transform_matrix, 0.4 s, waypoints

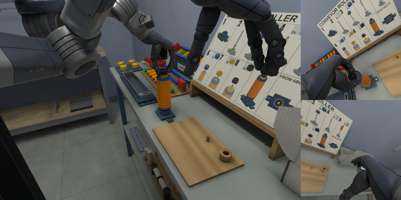R 491 -58 307, 0 0 -100, 100 0 0, 96, tips 15 -12 123, 21 106 124, 4 106 125, -13 107 122, -28 104 102. L 402 272 192, 0 -1 -100, -89 -46 0, 25, tips 16 -26 125, 24 -65 126, 7 -67 126, -9 -40 66, -21 -39 59. Base. Camera 379 -351 412, -4 88 -48, 100 1 -7
right matrix: 0.000 1.000 -0.003 0.491 1.000 0.000 -0.002 -0.058 -0.002 -0.003 -1.000 0.307; gripper: 0.096; thumb: 0.015 -0.012 0.123; index: 0.021 0.106 0.124; middle: 0.004 0.106 0.125; ring: -0.013 0.107 0.122; little: -0.028 0.104 0.102
left matrix: 0.464 -0.886 -0.001 0.402 -0.886 -0.464 -0.007 0.272 0.006 0.005 -1.000 0.192; gripper: 0.025; thumb: 0.016 -0.026 0.125; index: 0.024 -0.065 0.126; middle: 0.007 -0.067 0.126; ring: -0.009 -0.040 0.066; little: -0.021 -0.039 0.059
base: 0.000 0.000 0.000

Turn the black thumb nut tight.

right matrix: 0.000 1.000 -0.001 0.491 1.000 0.000 -0.001 -0.057 -0.001 -0.001 -1.000 0.307
left matrix: -0.223 -0.975 0.001 0.402 -0.975 0.223 -0.002 0.273 0.001 -0.001 -1.000 0.192; gripper: 0.008; thumb: 0.016 -0.042 0.121; index: 0.022 -0.057 0.123; middle: 0.006 -0.058 0.123; ring: -0.009 -0.040 0.063; little: -0.020 -0.039 0.056
base: -0.001 0.000 0.000
